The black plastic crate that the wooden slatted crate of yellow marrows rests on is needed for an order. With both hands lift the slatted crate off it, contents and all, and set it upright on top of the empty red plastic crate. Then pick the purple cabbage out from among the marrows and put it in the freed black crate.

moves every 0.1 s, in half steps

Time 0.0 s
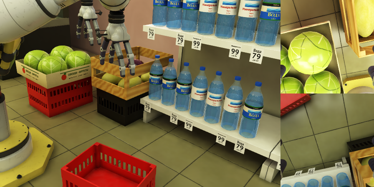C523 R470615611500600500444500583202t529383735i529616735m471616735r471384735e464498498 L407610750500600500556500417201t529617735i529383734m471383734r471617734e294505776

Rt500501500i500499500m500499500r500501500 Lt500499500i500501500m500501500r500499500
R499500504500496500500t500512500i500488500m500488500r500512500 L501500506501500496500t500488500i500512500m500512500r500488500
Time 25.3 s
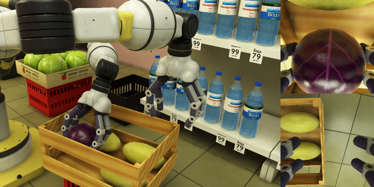C523 R536620487500600500586500449120t529427734i529573734m471572735r471427735e448527409 L440671514470588464585508448128t530579735i529426735m471427735r471578735e427587655

L521444522
L525430527
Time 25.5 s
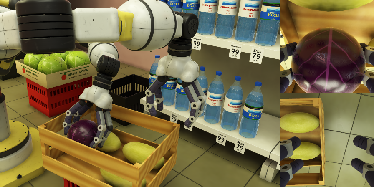C523 R536620487500600500586500449120t529427734i529573734m471572735r471427735e448527409 L442667516470588464585508448128t530579735i529426735m471427735r471578735e428585657

L531414536
L534402541
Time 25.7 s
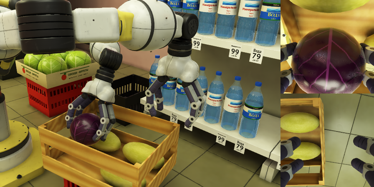C523 R536620487500600500586500449120t529427734i529573734m471572735r471427735e448527409 L445659519470588464585507448128t530579735i529426735m471427735r471578735e429580660

L540396548
L538398551
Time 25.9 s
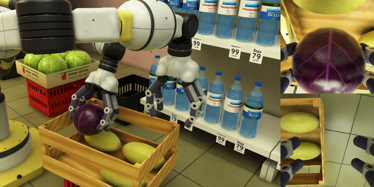C523 R536620487500600500586500449120t529427734i529573734m471572735r471427735e448527409 L449648524471589464585507448128t530579735i529426735m471427735r471578735e429575664

L534404558502498502500
L532410569
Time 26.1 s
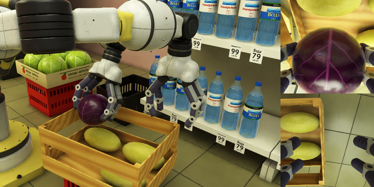C523 R536620487500600500586500449120t529427734i529573734m471572735r471427735e448527409 L452639530471589464586507449128t530579735i529426735m471427735r471578735e430570668

L529424582504494499500
L526440595504492499500
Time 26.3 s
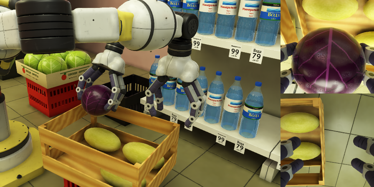C523 R536620487500600500586500449120t529427734i529573734m471572735r471427735e448527409 L455631538472589464587507450128t530579735i529426735m471427735r471578735e430565675

L519456609504490499500
L515470611504490501500
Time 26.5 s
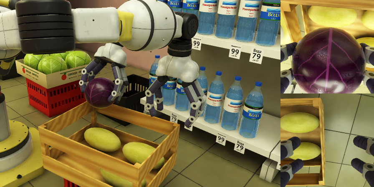C523 R536620487500600500586500449120t529427734i529573734m471572735r471427735e448527409 L457627548475590464589506454128t530579735i529426735m471427735r471578735e428562685

L510484615506490501500
L507492613506488501500
